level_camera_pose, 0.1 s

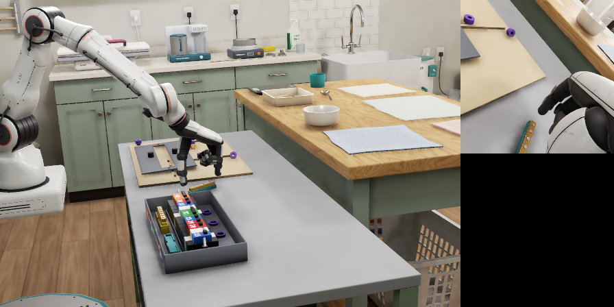R -116 552 1712, 0 100 0, 78 1 63, 73, tips 22 2 176, 21 131 178, 9 62 105, -14 57 94, -31 55 84. Base. Camera 605, -1 27 96, 100 5 0
R471638678500600500578501563073t500500500i500500500m500500500r500500500l500500500 B500500500

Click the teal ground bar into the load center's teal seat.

R471641678500600500578500563065t500505501i500495501m500500499r500500499
